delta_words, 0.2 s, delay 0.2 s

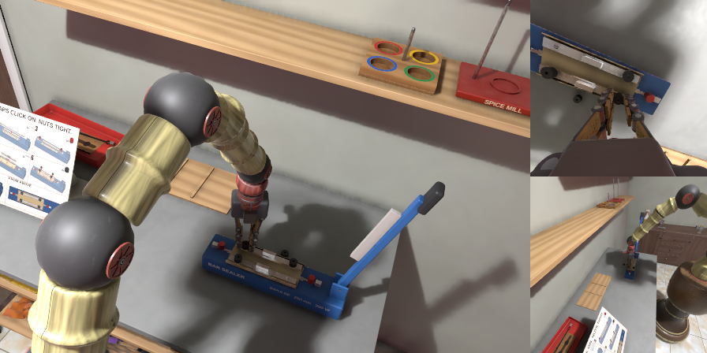R 38 984 795, 0 100 0, -100 0 -6, 19. Base. Camera 1081, 6 68 73, 100 -9 0

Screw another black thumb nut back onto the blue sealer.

R right 1 up 4 tipaway 0 open 11
